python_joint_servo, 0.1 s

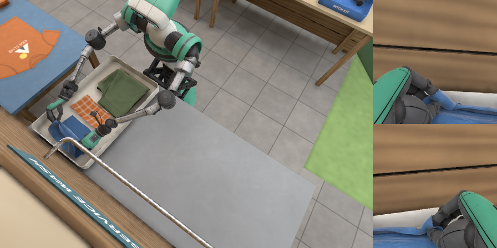R joints 79 26 -77 53 12 -14 108, 815 -122 77, 53 56 -63, 85 -37 38, 0, tips 15 46 122, 20 54 126, 5 51 124, -12 48 122, -28 50 109. L joints 82 21 -83 52 1 -20 124, 817 74 81, 56 -56 -62, -83 -40 -39, 0, tips 16 -52 119, 23 -57 126, 3 -52 124, -13 -49 122, -28 -51 110. Torso joints 194. Base. Camera 749 725 1234, -34 -23 -91, -66 75 6
right.servo_j([1.374, 0.453, -1.338, 0.931, 0.206, -0.249, 1.879])
right.gripper.move(0.000)
right.move_thumb(0.015, 0.046, 0.122)
right.move_index(0.020, 0.054, 0.126)
right.move_middle(0.005, 0.051, 0.124)
right.move_ring(-0.012, 0.048, 0.122)
right.move_little(-0.028, 0.050, 0.109)
left.servo_j([1.425, 0.359, -1.443, 0.911, 0.023, -0.346, 2.161])
left.gripper.move(0.000)
left.move_thumb(0.016, -0.052, 0.119)
left.move_index(0.023, -0.057, 0.126)
left.move_middle(0.003, -0.052, 0.124)
left.move_ring(-0.013, -0.049, 0.122)
left.move_little(-0.028, -0.051, 0.110)
torso.move(0.194)
base.move(0.000, 0.000, 0.000)

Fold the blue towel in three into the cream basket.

right.servo_j([1.379, 0.496, -1.379, 0.984, 0.242, -0.256, 1.857])
right.move_thumb(0.021, 0.077, 0.103)
right.move_index(0.020, 0.032, 0.115)
right.move_middle(0.005, 0.044, 0.120)
left.servo_j([1.427, 0.404, -1.473, 0.978, 0.059, -0.361, 2.130])
left.move_thumb(0.020, -0.076, 0.104)
left.move_index(0.019, -0.034, 0.115)
left.move_middle(0.004, -0.044, 0.120)
